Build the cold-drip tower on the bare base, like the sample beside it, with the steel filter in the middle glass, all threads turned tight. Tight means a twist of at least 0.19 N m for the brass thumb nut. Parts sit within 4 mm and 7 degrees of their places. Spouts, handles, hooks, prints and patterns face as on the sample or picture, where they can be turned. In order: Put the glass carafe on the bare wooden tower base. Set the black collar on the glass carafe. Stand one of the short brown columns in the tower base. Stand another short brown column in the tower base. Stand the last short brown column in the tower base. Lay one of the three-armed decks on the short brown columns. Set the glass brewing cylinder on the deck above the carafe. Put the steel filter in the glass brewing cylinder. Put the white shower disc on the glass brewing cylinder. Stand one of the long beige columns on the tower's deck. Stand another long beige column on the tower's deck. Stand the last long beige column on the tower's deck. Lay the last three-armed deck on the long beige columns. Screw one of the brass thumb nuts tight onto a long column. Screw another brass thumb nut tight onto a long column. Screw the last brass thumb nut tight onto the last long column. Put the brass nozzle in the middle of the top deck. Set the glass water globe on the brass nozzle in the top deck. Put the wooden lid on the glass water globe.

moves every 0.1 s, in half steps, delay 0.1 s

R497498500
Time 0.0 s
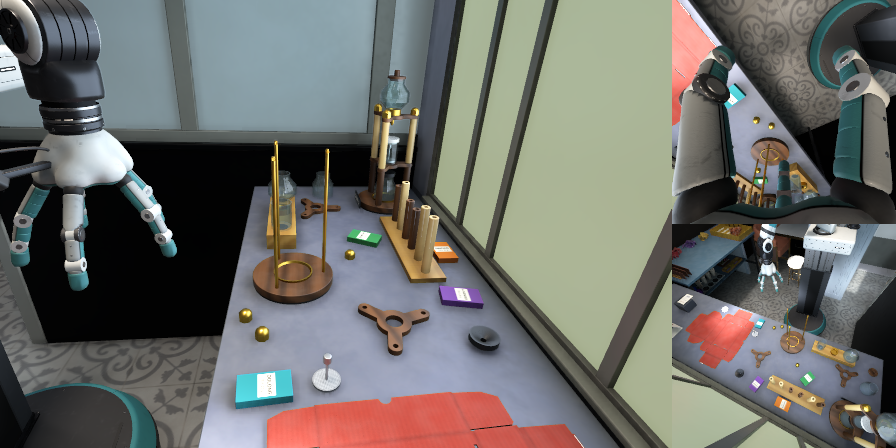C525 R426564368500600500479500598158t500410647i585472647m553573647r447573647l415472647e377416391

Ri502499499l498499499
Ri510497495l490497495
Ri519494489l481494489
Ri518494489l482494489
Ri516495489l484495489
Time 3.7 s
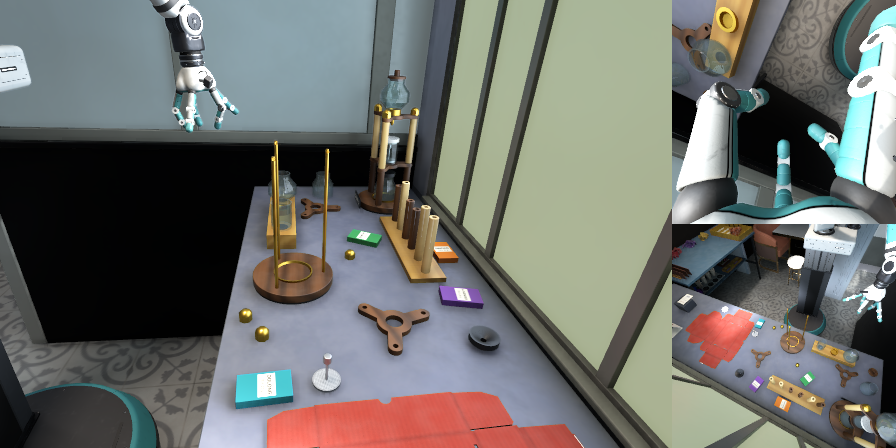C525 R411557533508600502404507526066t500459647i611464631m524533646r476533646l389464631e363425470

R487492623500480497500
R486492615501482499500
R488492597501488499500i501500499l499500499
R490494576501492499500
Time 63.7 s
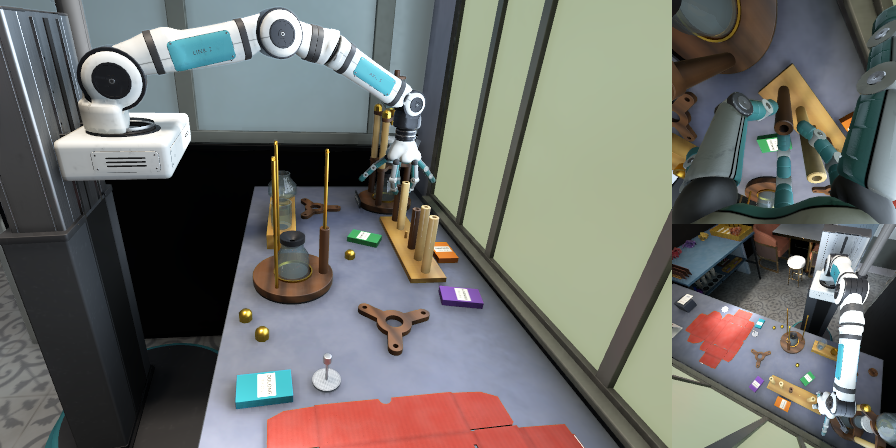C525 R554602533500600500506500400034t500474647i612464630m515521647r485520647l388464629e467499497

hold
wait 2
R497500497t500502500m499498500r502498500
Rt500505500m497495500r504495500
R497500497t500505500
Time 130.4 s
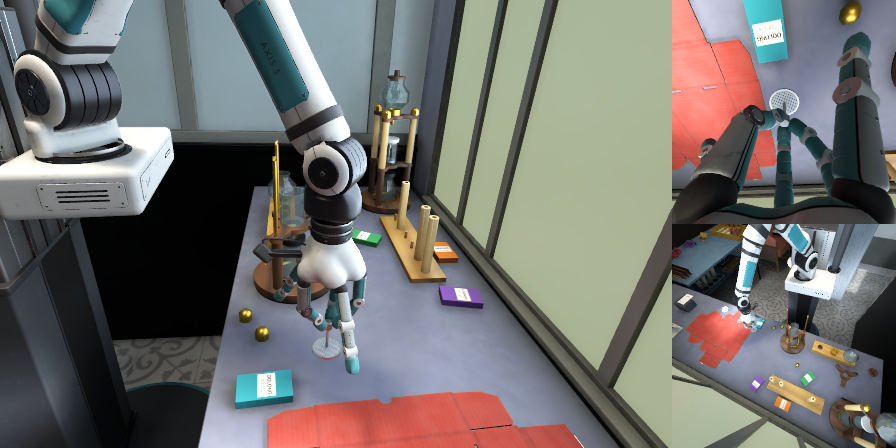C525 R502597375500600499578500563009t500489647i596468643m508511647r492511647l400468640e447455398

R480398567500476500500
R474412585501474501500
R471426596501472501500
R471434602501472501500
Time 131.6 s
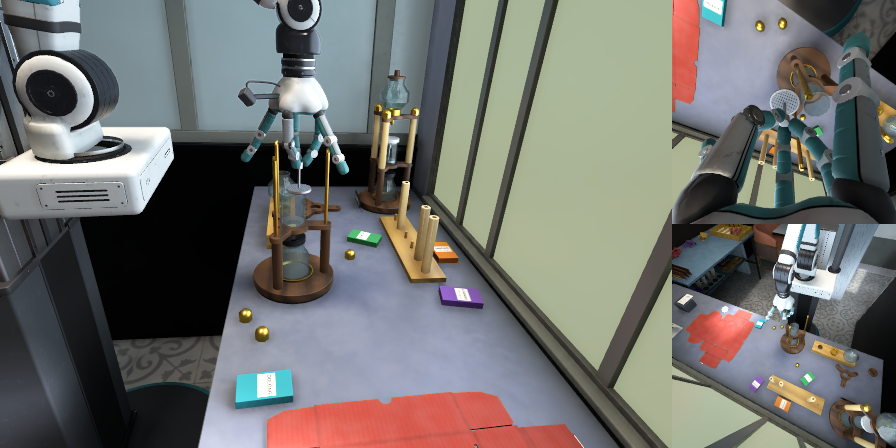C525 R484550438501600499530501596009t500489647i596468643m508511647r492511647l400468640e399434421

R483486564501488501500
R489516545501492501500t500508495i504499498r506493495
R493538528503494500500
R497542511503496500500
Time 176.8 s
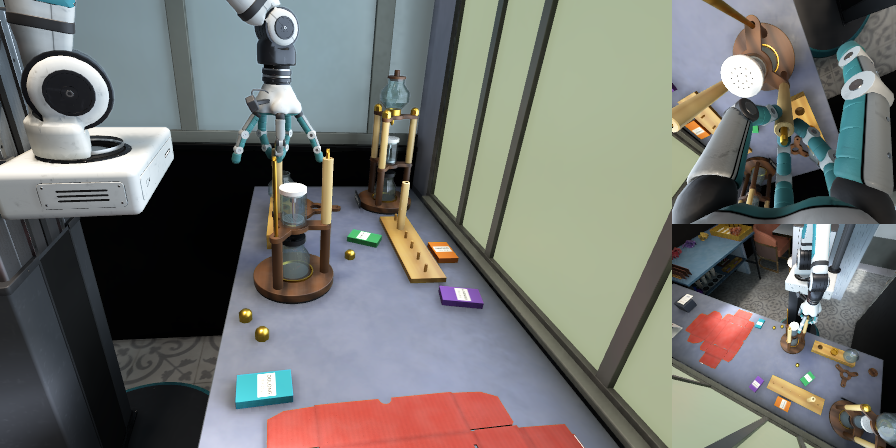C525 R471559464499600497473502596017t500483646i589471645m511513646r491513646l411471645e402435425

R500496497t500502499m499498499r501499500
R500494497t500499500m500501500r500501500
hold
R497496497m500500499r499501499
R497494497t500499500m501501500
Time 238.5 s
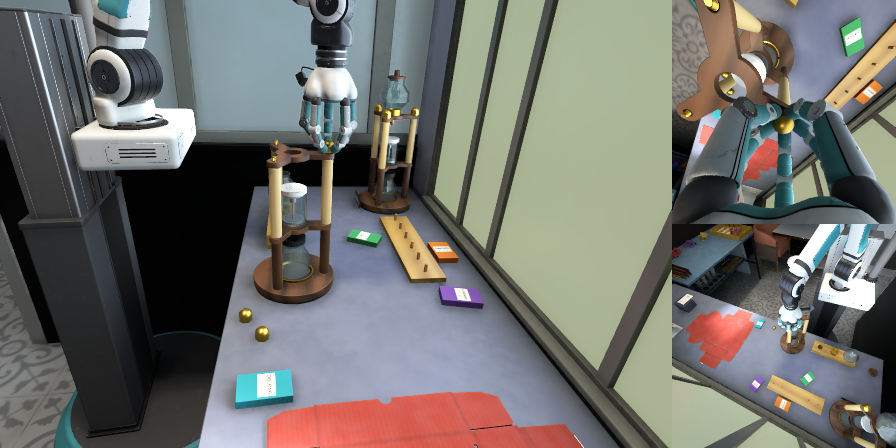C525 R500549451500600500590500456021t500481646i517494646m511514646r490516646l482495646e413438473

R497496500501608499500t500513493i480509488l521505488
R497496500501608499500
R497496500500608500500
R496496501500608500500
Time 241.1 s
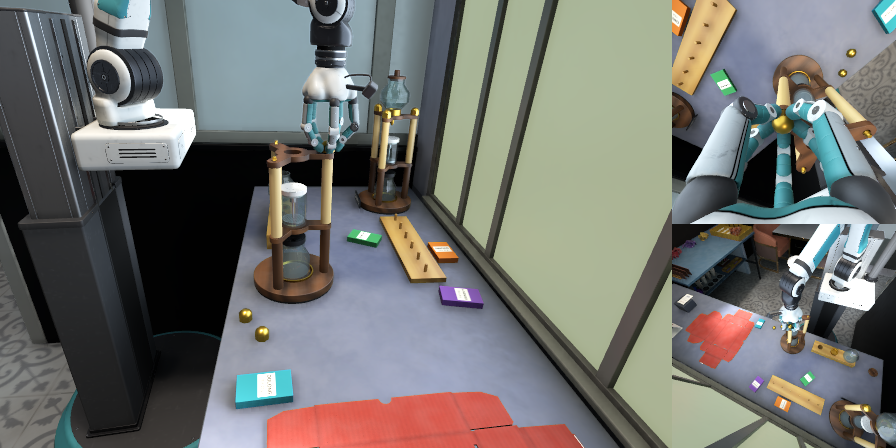C525 R499549451500600500400500509021t500481646i517495646m510515646r489515646l482494647e412438473

R499494501500490500500i501500500m500501500r500501500l499500500
R497496500500478500500m500501499r500501499
R497496500500452500500t500500499i500500499r500501499l500500499
R497496500500422500500t500500499i500500499m500500499r499501499l500500499
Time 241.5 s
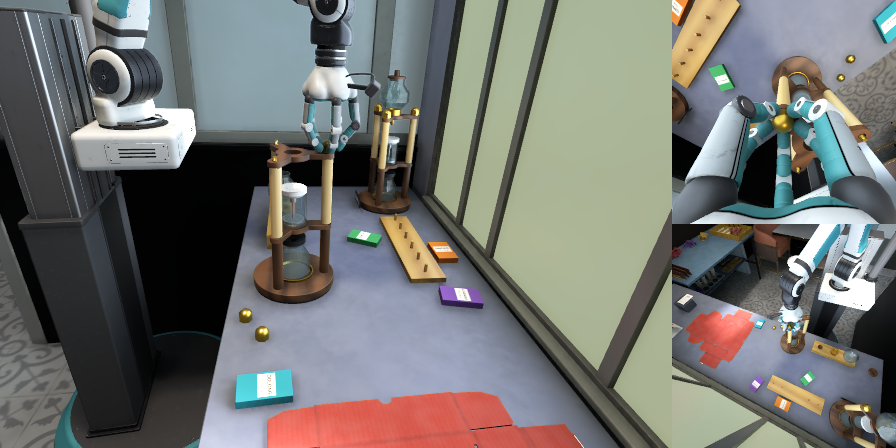C525 R499549451500600500400500490026t500478647i519494647m512517647r488517646l480493647e412438473

R497496500500402500500t500496499i504499499m503504500r497504500l496499499
R499498499500396500500t500494500i507497499m505506500l494498499
R499498499500394500500i507497499m504505500
R497500500500394500500t500498500i504498500l497499500
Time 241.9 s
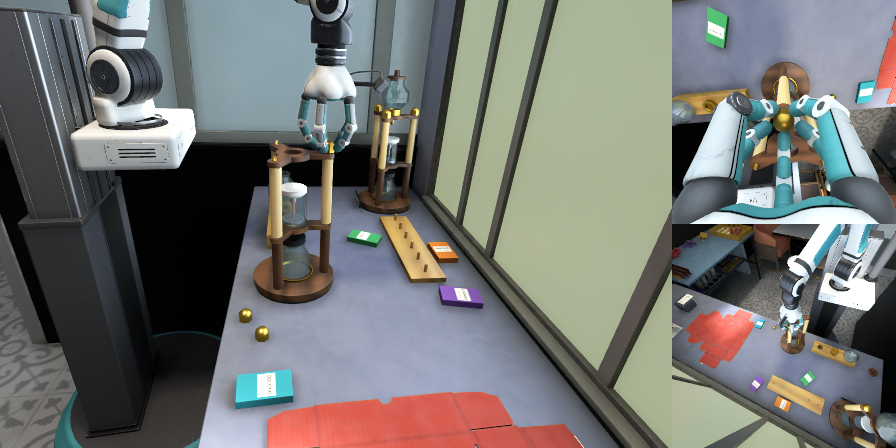C525 R499549451500600500426500432034t500474646i523493646m514520646r485520646l476492646e412438474

R497500500500394500500t500501500m501500500
R497498500500396500500i499500500
R499498499500396500500i499500500
R499498499500394500500l501500500
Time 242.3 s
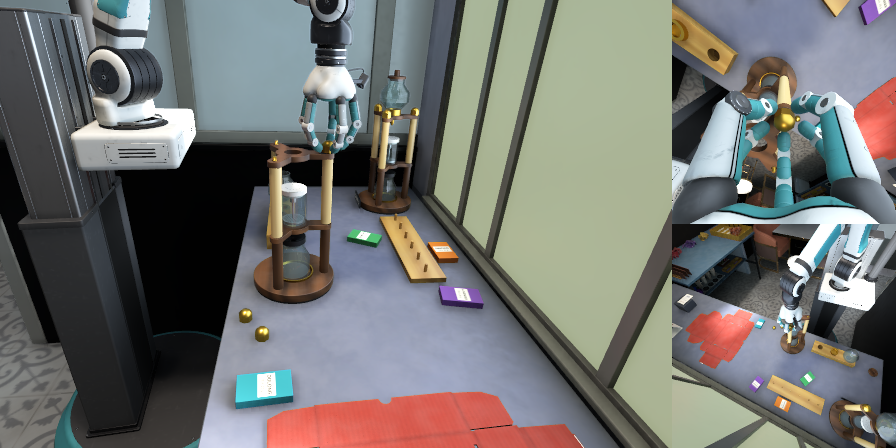C525 R499549451500600500504500400036t500474646i526491646m516521646r485521646l474492646e412438474

R499498499500394500500
R499498499500394500500
R497498500500394500500
R497498500500394500500
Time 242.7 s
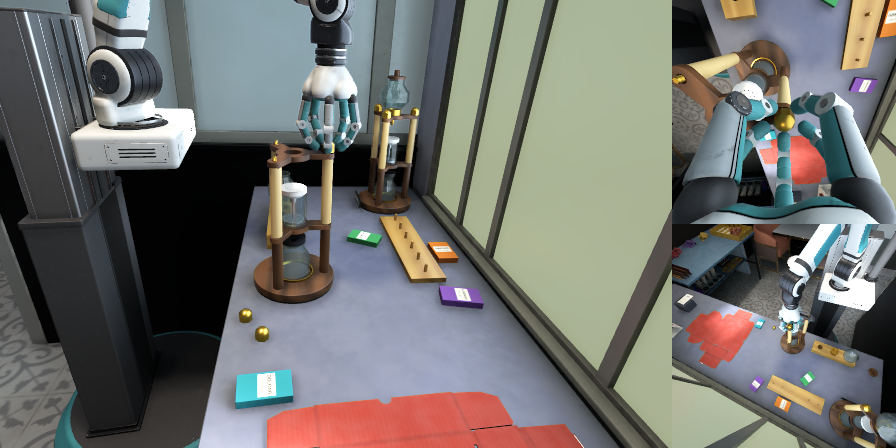C525 R499549451500600500574499432036t500474646i525491646m516521646r485521646l475492646e412438474

R497498500500396500500
R499498499500396500500
R499498499500394500500
R499498499500394500500
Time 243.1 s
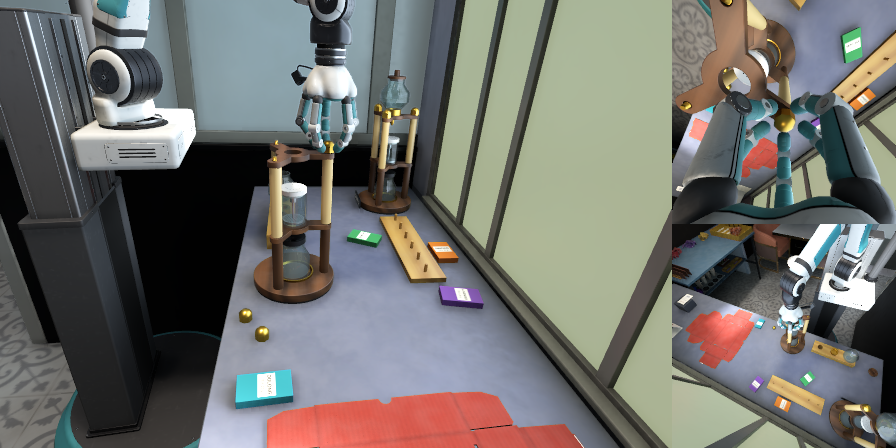C525 R499549451501600500600499503036t500474646i525491646m516521646r485521646l475492646e412438474

R497498500500394500500
R497498500500394500500
R499498499500396500500
R499498499500396500500
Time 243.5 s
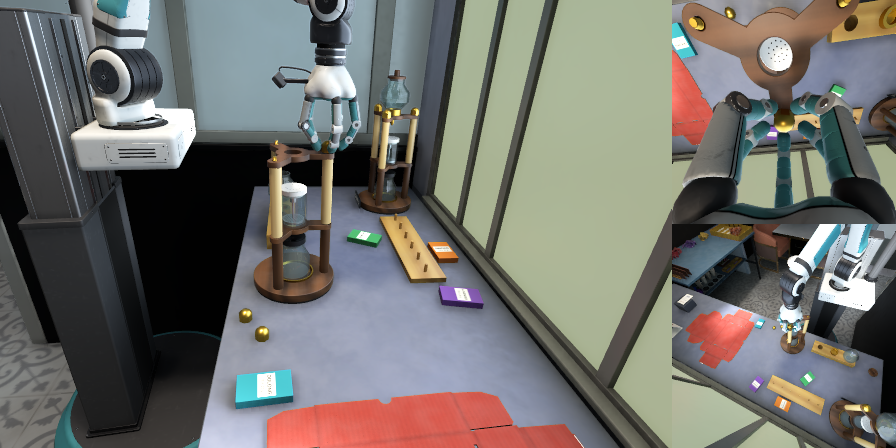C525 R499548451500600500576500566036t500474646i525491646m516521646r485521646l475492646e412438474

R499498499500394500500
R497498500500394500500
R497498500499394499500
R497498500499394499500
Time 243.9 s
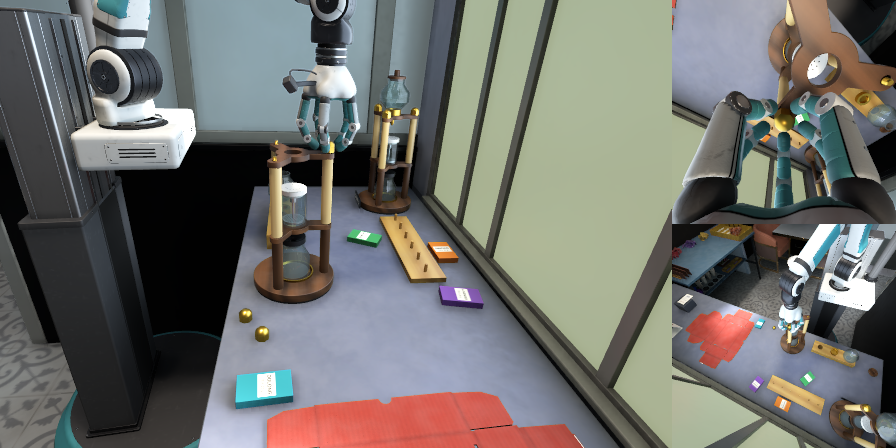C525 R499548451500600500498500600036t500474646i525491646m516521646r485521646l475492646e412438474

R497498500500394500500
R499498499500396500500
R499498499500396500500
R499498499500396500500
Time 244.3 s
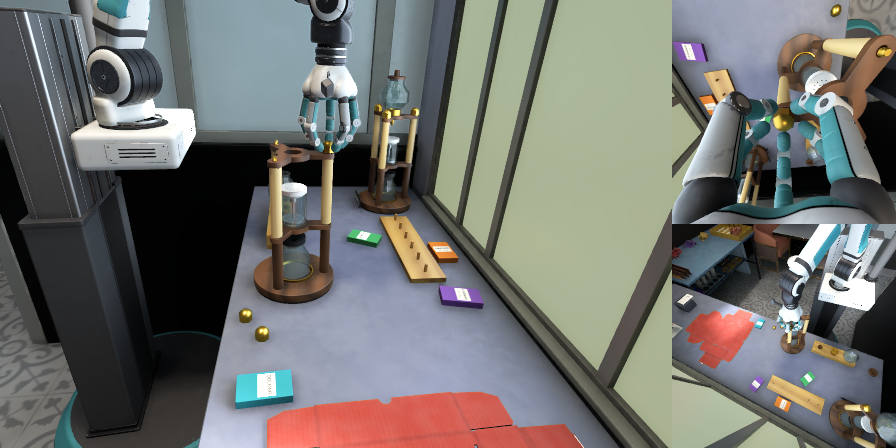C525 R499548451500600500429500570036t500474646i525491646m516521646r485521646l475492646e412438474

R497498500500420500500
R497500500500462500500
hold
hold
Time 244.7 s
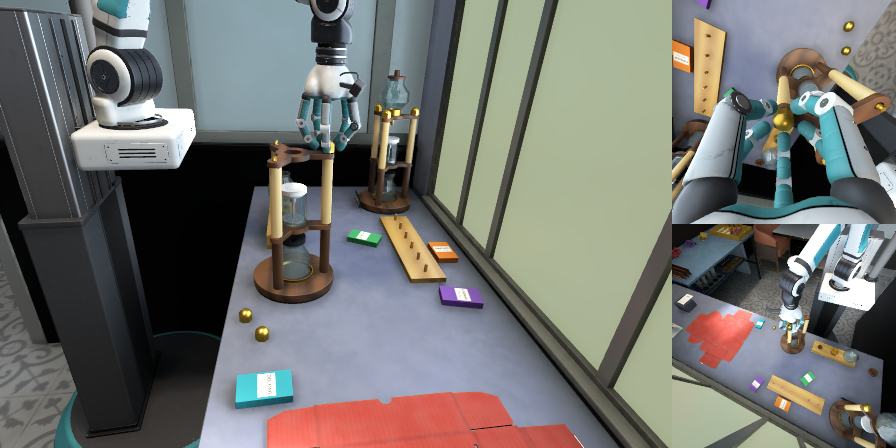C525 R499548451500600500409500541036t500474646i525491646m516521646r485521646l475492646e412438474

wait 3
R497500497
hold
hold
Rt500499500i501500500m500501500l499500500
R499500501500502500500t500503500i498501500m498498500r502497500l502501500
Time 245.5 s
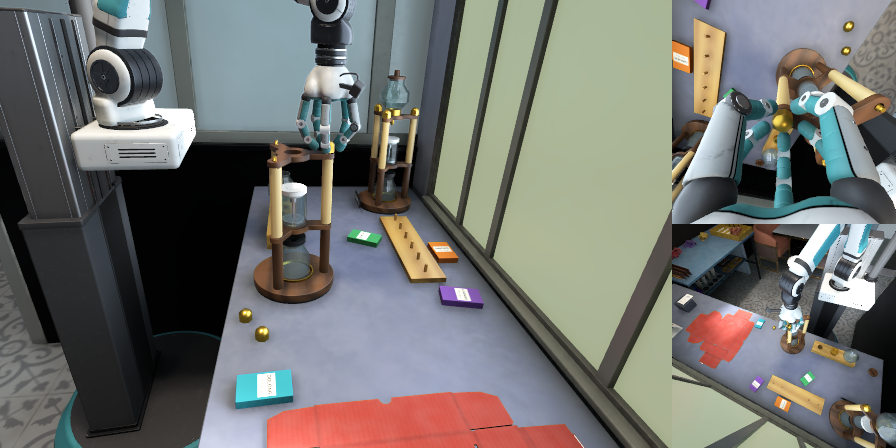C525 R499549451500600500409500541036t500474646i525491646m516521646r485521646l475492646e412438473

R499500501500508500500t500504500i497501500m497497500r503496500l504501500
R500498500500518500500
R499498499500528500500t500504500i496501500m497496500r503496500l504501500
R499498499500544500500t500504500i496501500m497496500r503496500l504501500
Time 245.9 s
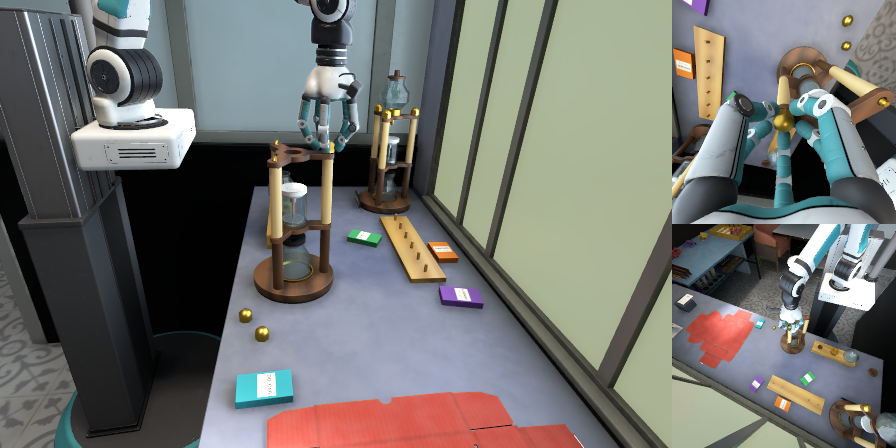C525 R500549451500600500415500552028t500478646i523492646m513518646r487517647l478493646e413438473

R497500500499560499500r503496500l504501500
R497500500499582499500t500499500i496502500m497496500r500500499l504502500
R499500499501598499500i496502500m500500499r499500499l499500500
R499500499501606499500t500503498i497501498m497497498r503495497l503502498
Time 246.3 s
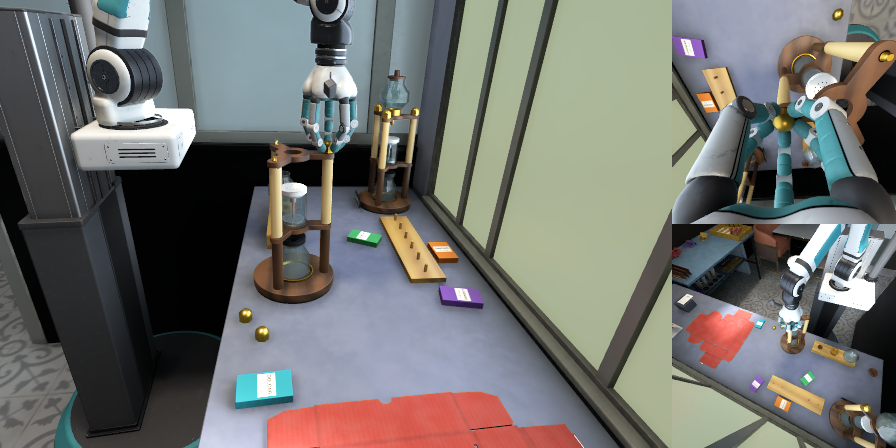C525 R499549451500600500456500590025t500478647i519493647m512516647r488517647l480493647e412438474

R499500499500608500500t500510496i490504494m493490494r508487494l511504494
R499498499500608500500t500515493i483506489m488484489r513481488l519506489
R499498499500608500500t500515493i481507489m487483488r514480487l521506488
R499498499500608500500
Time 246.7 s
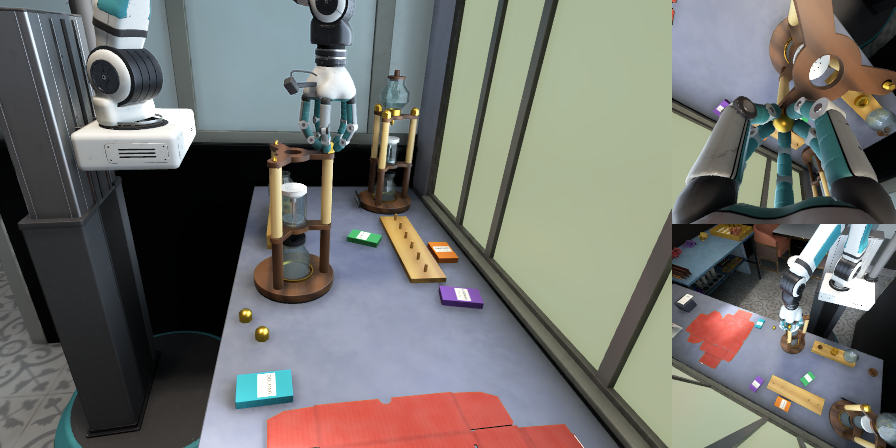C525 R500549451500600500533500594021t500481646i518494645m511515646r490516647l482494646e412438474

R499498499500608500500i482506489r512480487l519506489
R499498499501608499500
R499498499501608499500t500514492
R497498497500608500500
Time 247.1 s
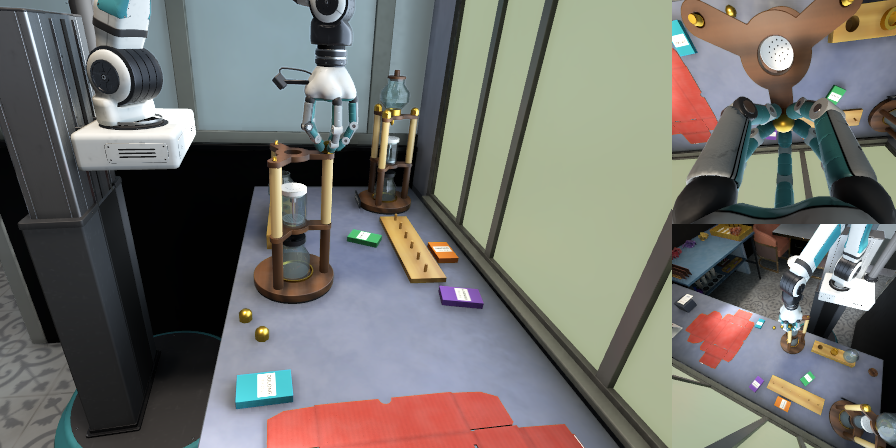C525 R500549451501600500591499542021t500481646i518494646m511515646r490516647l482494646e412438474

R497498497501608501500
R499498499500608500500
R497498500500608500500
R496498498501608499500
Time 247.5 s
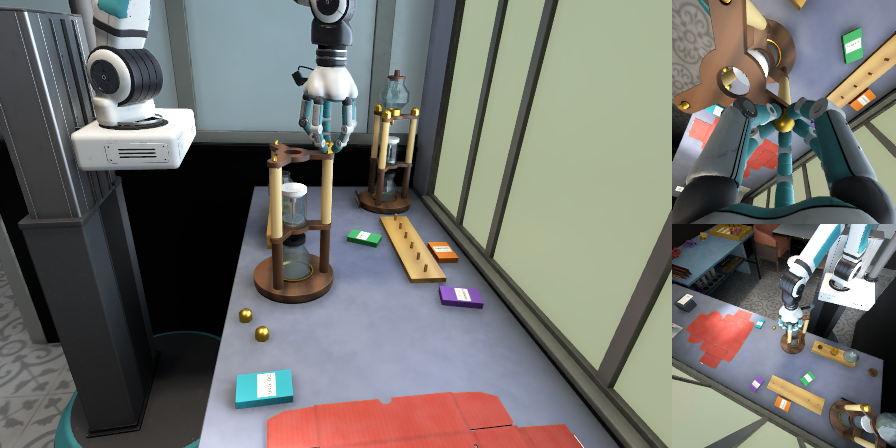C525 R500549451500600500594500465021t500481646i518494646m511515646r490516647l482494646e412438474

R496498498501608499500
R497498500500608500500
R497498500500608500500
R497498500500608500500
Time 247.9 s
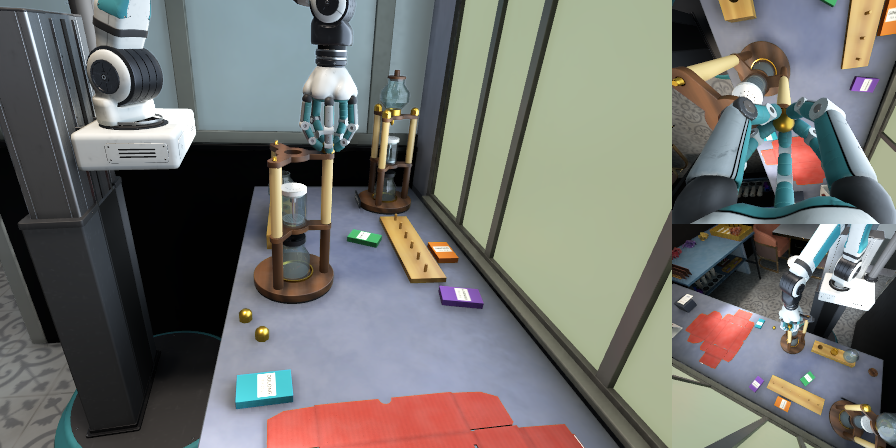C525 R500549451500600500549500413021t500481646i518494646m511515646r490516647l482494646e412438473

R497498500500608500500
R497498500501608499500
R497498500501608499500
R497498500500608500500i483506490r511479486l518507489
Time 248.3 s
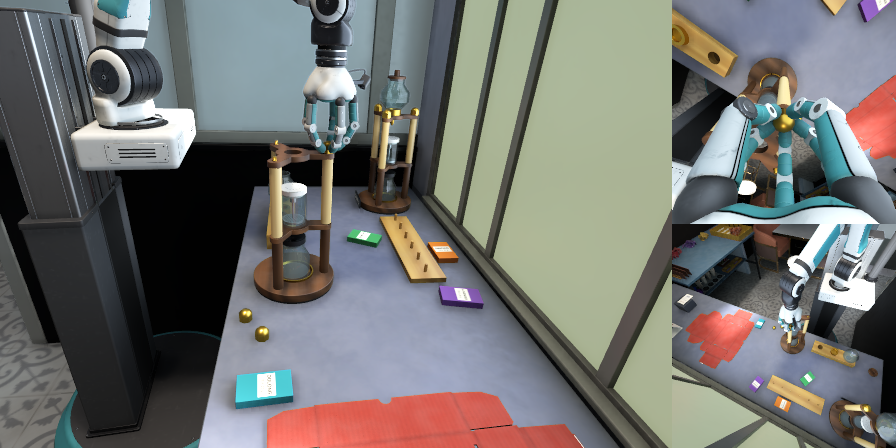C525 R500549451500600500463500407021t500481646i518494646m511515646r490516647l482494646e412438473

R499498499500608500500
R499498499500608500500
R497498500500608500500
R497498500500608500500
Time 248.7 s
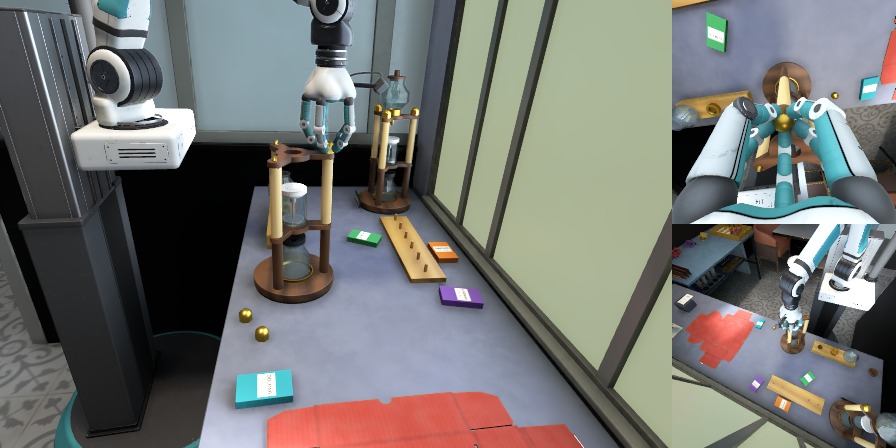C525 R499549451500600500408500461021t500481646i518494646m511515646r490516647l482494646e413438473

R499498499500602500500
R499498499500564500500
R499498499499524499500
hold
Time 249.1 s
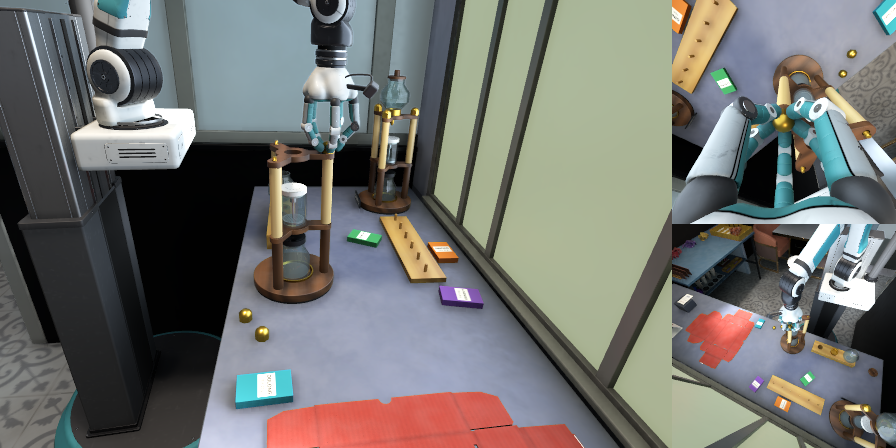C525 R499549451500600500400500509021t500481646i518494646m511515646r490516647l482494646e412438473

R499498499500500500500
hold
Rt500511494i487504493m491487491r509484490l514506492
R499498499500498500500t500504498i496502498m497495498r503494497l505502498
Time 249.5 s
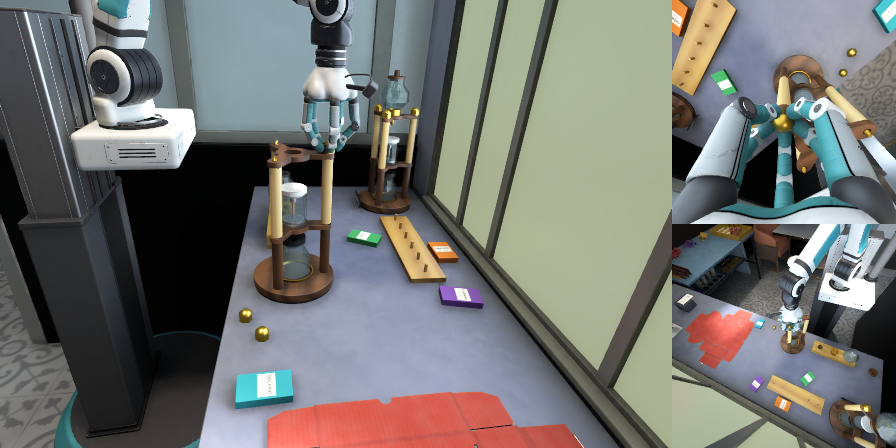C525 R499549451500600500400500509021t500481646i518494646m511515646r490516647l482494646e412438473

R499498499500496500500t500499500i501500500m500501500r499500500l499500500
R499498499500484500500
R497498500500466500500t500499500m500500499r500500499
R497500500500436500500i501499499m501500499r500500499l500500499
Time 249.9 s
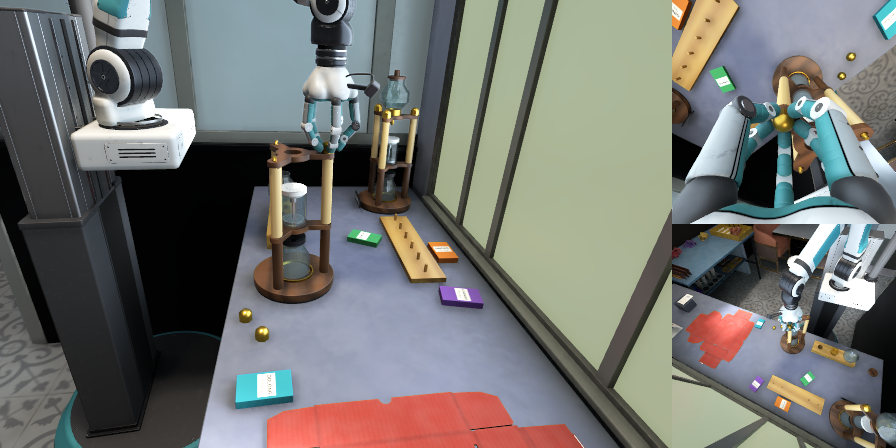C525 R500549451500600500400500501025t500479646i520494646m512517647r488517647l480493647e413438473

R497500500500410500500t500497499i503499499m502502499r499502499l498499499
R499498499500398500500t500494500i505498500m504505500r496506500l495499500
R499498499500396500500t500494500i505498501r496505500l494499500
R497498500500394500500t500497501i503499501r497503500l496499501
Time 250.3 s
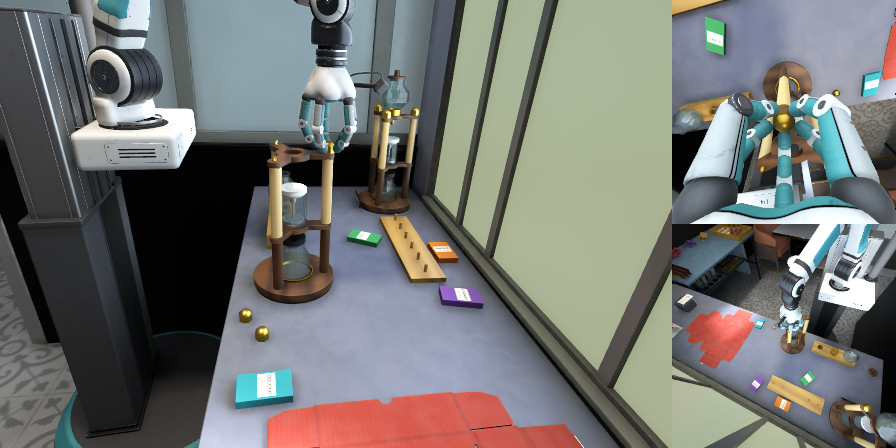C525 R500549451500600500426500433035t500474646i524492646m515520646r486521647l476492646e413438473

R497498500501394499500
R499498499501394499500
R499498499500394500500
R499498499500394500500
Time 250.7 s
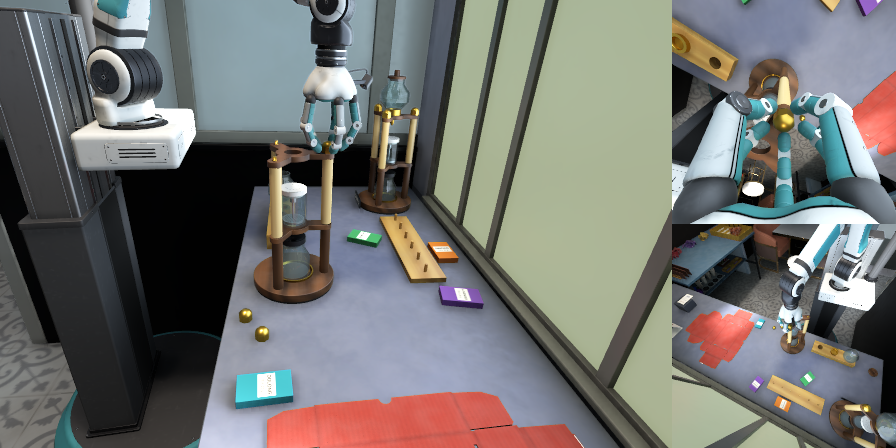C525 R500549451500600500495500400037t500473647i525492646m516521646r485522646l474492647e413438473

R497498500500396500500
R497498500500396500500
R497498500500394500500
R499498499500394500500
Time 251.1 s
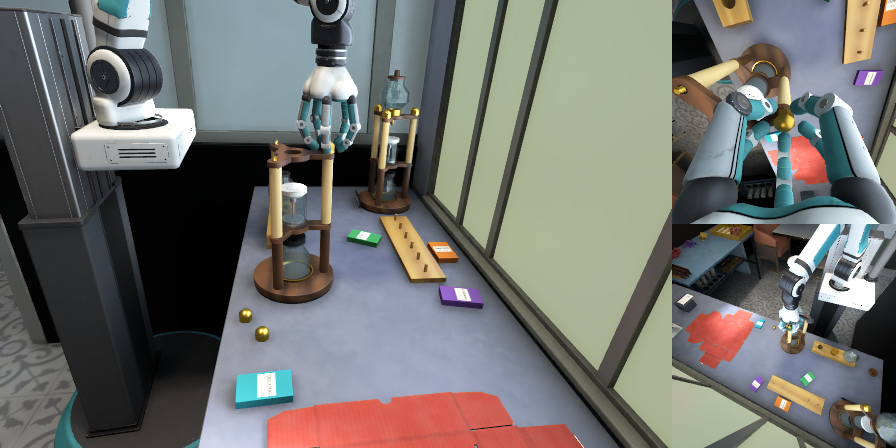C525 R499549451500600500567500425037t500473647i525492646m516521646r485522646l474492647e412438473

R499500499500394500500
R499500499500394500500
R497498500500394500500
R497498500500396500500
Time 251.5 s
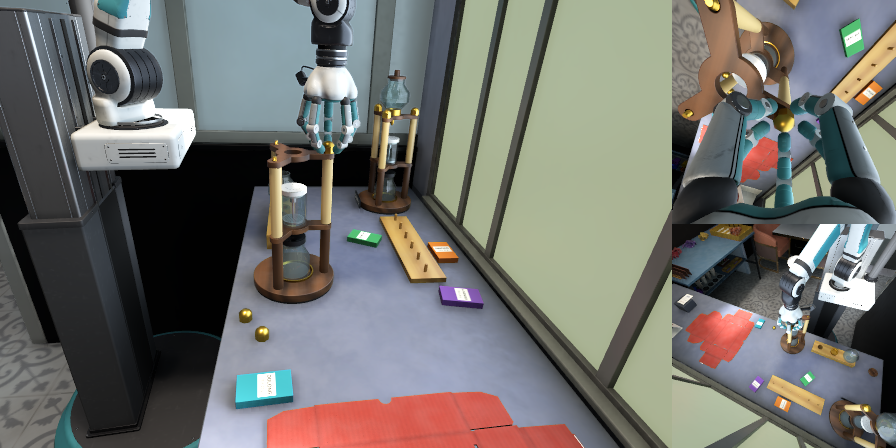C525 R500549451500600500600500494037t500473647i525492646m516521646r485522646l474492647e412438473

R497498500500396500500
R499498499500394500500
R499498499500394500500
R499498499500394500500
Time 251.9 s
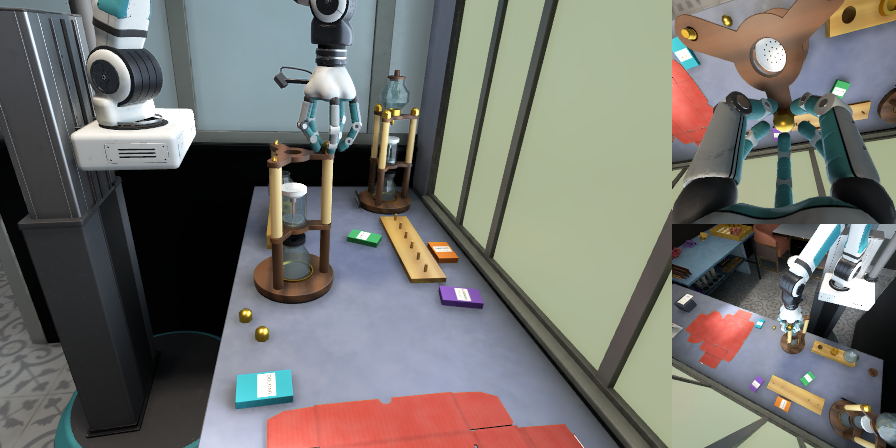C525 R500549451500600500576500565037t500473647i525492646m516521646r485522646l474492647e412438473

R497498500500394500500
R497498500500394500500
R497498500500394500500
R499498499500396500500
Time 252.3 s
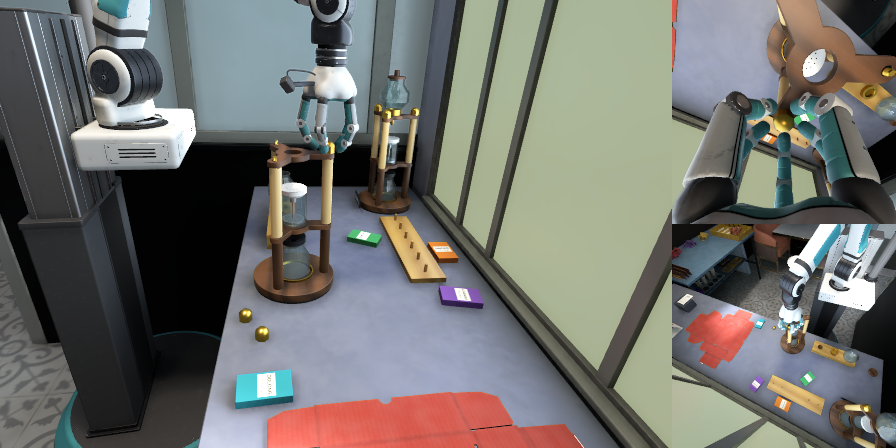C525 R499549451500600500508500600037t500473647i525492646m516521646r485522646l474492647e412438474

R499498499501396499500
R499500499501394499500
R497500500500394500500
R497498500499394499500
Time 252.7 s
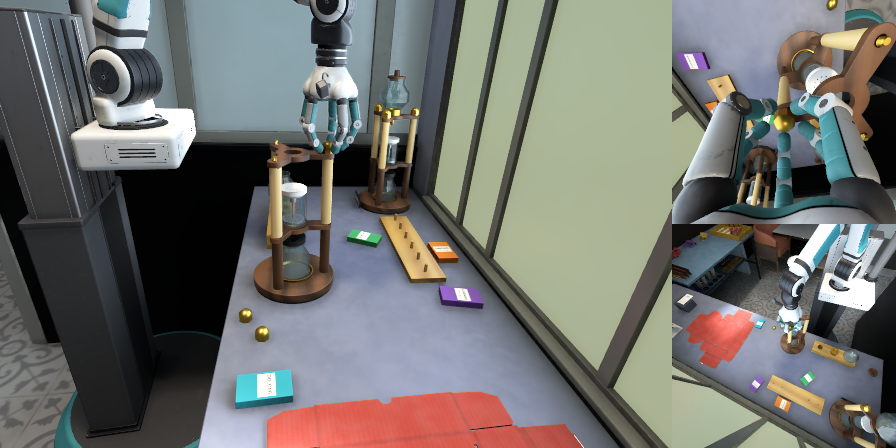C525 R500549451500600500436500577037t500473647i525492646m516521646r485522646l474492647e413438473

R497498500499404499500
R499498499500442500500
R499498499500480500500
hold
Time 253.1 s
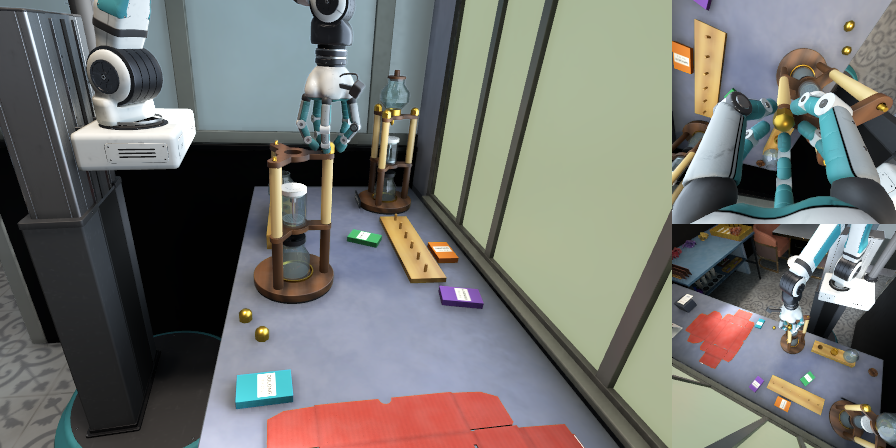C525 R500549451500600500409500541037t500473647i525492646m516521646r485522646l474492647e412438474

hold
R497498500500504500500t500502500i499500500m499499500r501498500l502501500
R497500500500508500500t500505500i496501500m497497500r502496500l505502500
R497500500500516500500t500505500
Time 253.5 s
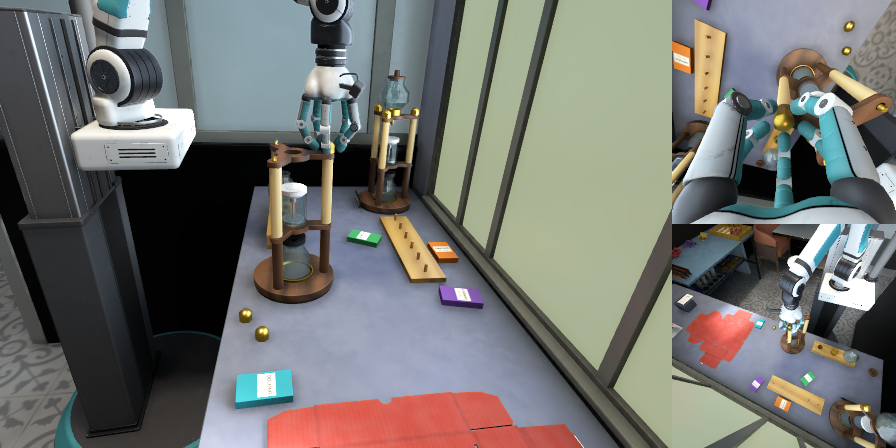C525 R499549451500600500409500542036t500474647i525492646m516521646r485521646l475492647e412438474

R497498497500528500500t500505500i496501500m497496500r503496500l505502500
R499498499500544500500t500505500i496501500m498496500r503496500l505501500
R499498499500562500500t500505500i496502500m498496500r503496500l505501500
R497500500500582500500t500501499i496502500m497496500r503496499l501500499
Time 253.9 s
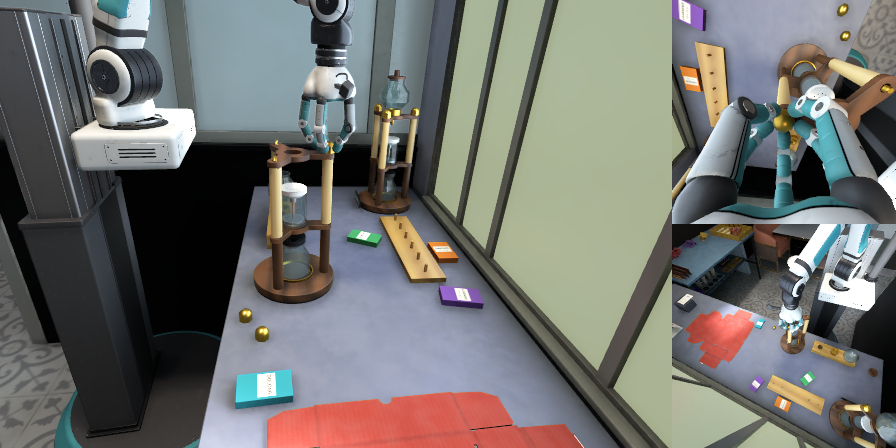C525 R500549451500600500427500569025t500480647i520493647m513517647r488517647l480494647e412438474

R496500498501598499500t500504498i497501499m498497499r502496498l505501498
R496500498501606499500t500509495i490503494m493491494r507490493l513504493
R497500500500608500500t500515492i483506489m489486489r511484489l520506489
R497498500500608500500t500516491i481507488m488484488r513482487l522507487
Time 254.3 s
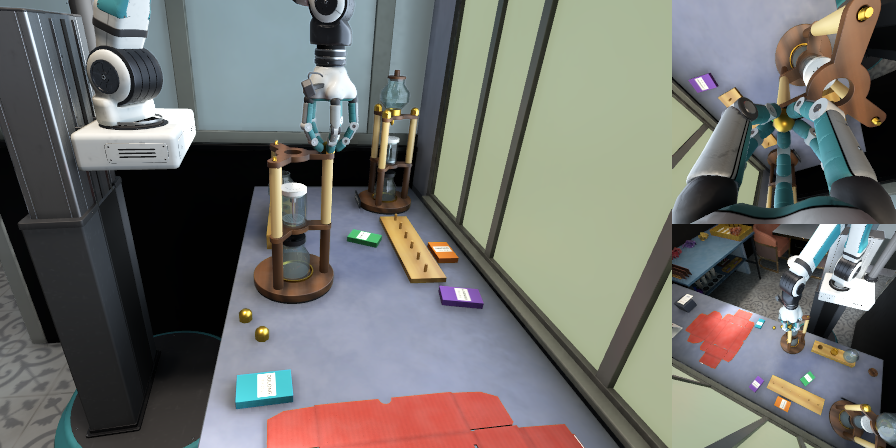C525 R499549451500600500494500600022t500481646i518494646m511515646r488516646l481494647e412438474

R497498500500608500500i482506489
R499498499500608500500
R499498499501608501500t500515492
R497498500500608500500
